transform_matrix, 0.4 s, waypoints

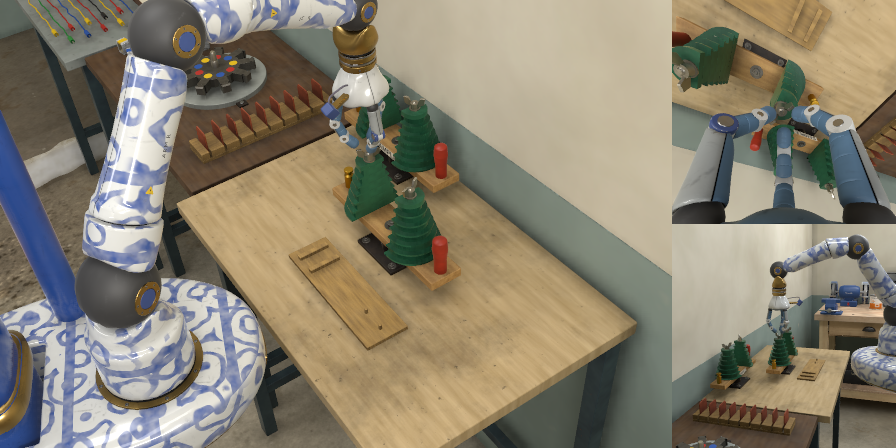R 471 293 211, 0 1 -100, -25 97 1, 22, tips 0 -19 146, 16 10 147, -16 9 146. Base. Camera 257 -822 1040, 10 74 -67, 97 -21 -10
matrix: -0.968 -0.250 0.001 0.471 -0.250 0.968 0.006 0.293 -0.003 0.005 -1.000 0.211; gripper: 0.022; thumb: 0.000 -0.019 0.146; index: 0.016 0.010 0.147; middle: -0.016 0.009 0.146
base: 0.000 0.000 0.000

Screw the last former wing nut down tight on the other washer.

matrix: -0.403 -0.915 0.002 0.469 -0.915 0.403 0.007 0.295 -0.007 0.001 -1.000 0.212; middle: -0.016 0.010 0.146
